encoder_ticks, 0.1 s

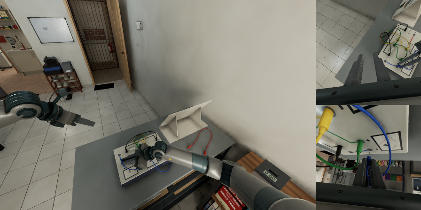R joints 37 21 -68 103 -124 43 163, 511 158 95, 14 82 -56, -99 16 -1, 11. L joints 79 69 -73 126 74 -67 -150, 597 303 348, 50 -27 -82, -48 -88 0, 28. Torso joints 845. Base. Camera 143 -7 766, 81 -8 -59, -10 -99 0
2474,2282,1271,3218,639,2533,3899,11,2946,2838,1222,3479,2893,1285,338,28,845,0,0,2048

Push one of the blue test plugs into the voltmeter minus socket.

2393,2255,1350,3264,499,2597,3985,0,2947,2838,1222,3479,2893,1285,338,28,845,0,0,2048
